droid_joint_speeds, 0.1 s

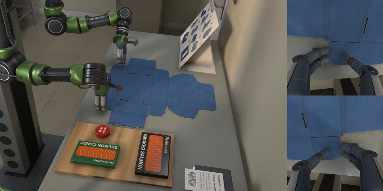R joints 7 -8 110 51 -103 95, 407 -154 20, 0 17 -99, 0 -99 -17, 27, tips 0 -23 145, 12 22 146, -12 22 146. L joints 15 -6 108 51 -109 89, 409 204 20, 0 -17 -99, 0 -99 17, 28, tips 0 23 145, 12 -22 146, -12 -22 146. Torso joints 687. Base. Camera 642 -1070 757, -6 81 -59, 99 13 7

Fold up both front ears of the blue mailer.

[-0.08, -0.01, 0.01, -0.01, 0.06, 0.05, 0.78, 0.000, 0.000, 0.000, 0.000, 0.000, 0.000, 0.000, 0.000, 0.000, -0.07, -0.01, 0.04, 0.01, 0.03, 0.07, 0.78, 0.000, 0.000, 0.000, 0.000, 0.000, 0.000, 0.000, 0.000, 0.000, -0.001, 0.000, 0.000, 0.00]
